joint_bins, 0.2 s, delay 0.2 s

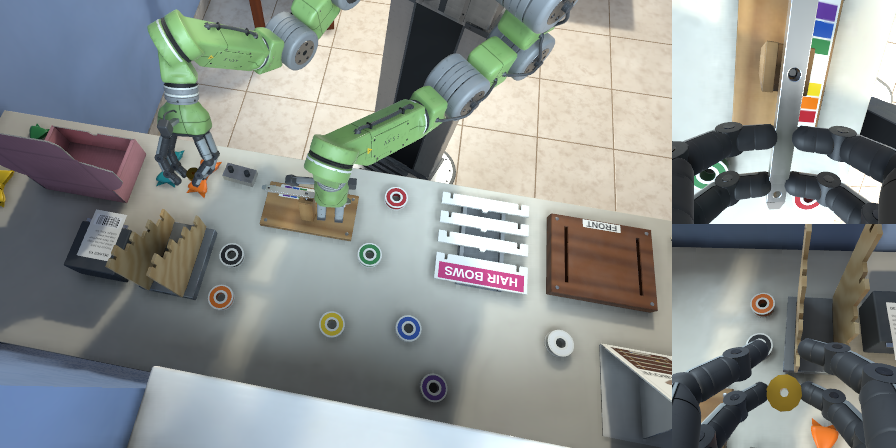R joints 10 1 53 80 66 -125 107, 621 -196 238, 56 29 -78, 46 -89 0, 21, tips 18 -19 147, 18 18 146, -18 19 147, -18 -19 147. L joints -19 -14 93 28 65 -144 109, 461 38 125, -13 -8 -99, -85 -50 16, 8, tips 18 12 128, 18 -12 129, -18 -16 129, -18 9 129. Torso joints 683. Base. Camera 794 267 1013, -30 -20 -93, -56 83 1

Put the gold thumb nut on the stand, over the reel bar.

128 128 128 128 128 128 128 43 128 128 128 128 128 128 128 128 128 128 128 128 128 128 125 130 125 130 126 0 128 128 128 128 128 128 128 128 128 128 128 128 128 128 128 128
